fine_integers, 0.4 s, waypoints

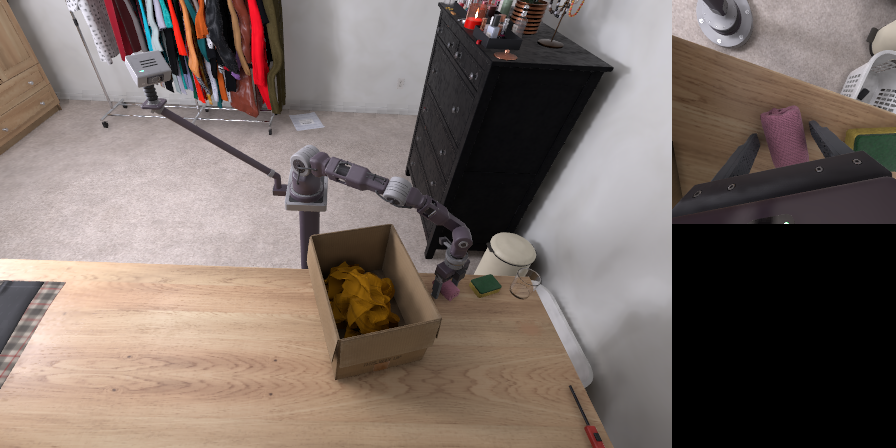R 373 514 21, 2 4 -100, -52 85 3, 84. Camera 1119 80 1038, -72 2 -69, -1 100 4
37329,51395,2097,-8433,29914,551,8418

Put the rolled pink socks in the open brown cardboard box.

37327,51396,2097,-8424,29912,554,5730
